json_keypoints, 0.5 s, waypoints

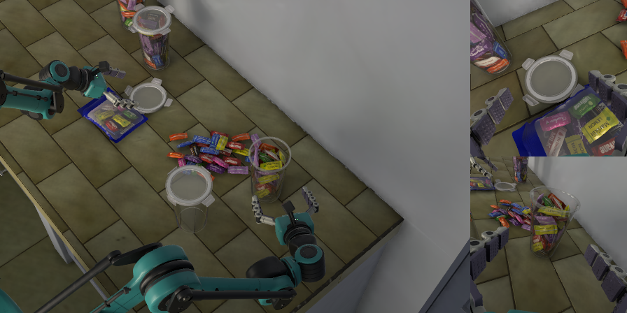R 759 -117 165, 44 82 -36, 88 -47 0, 116. L 713 484 65, 76 -22 -61, -27 -96 0, 116. Camera 110 -668 1549, 38 42 -82, 76 -65 2
{"right": {"points": [706.5, -215.7, 207.5, 699.2, -84.8, 164.7, 819.2, -148.8, 164.6]}, "left": {"points": [621.5, 510.1, 139.0, 693.8, 418.4, 65.6, 731.2, 549.1, 65.1]}}

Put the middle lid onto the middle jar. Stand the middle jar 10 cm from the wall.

{"right": {"points": [759.9, -122.4, 165.1, 752.5, 8.6, 122.4, 872.5, -55.4, 122.2]}, "left": {"points": [654.9, 498.9, 86.4, 729.0, 408.6, 13.0, 763.7, 540.1, 12.4]}}
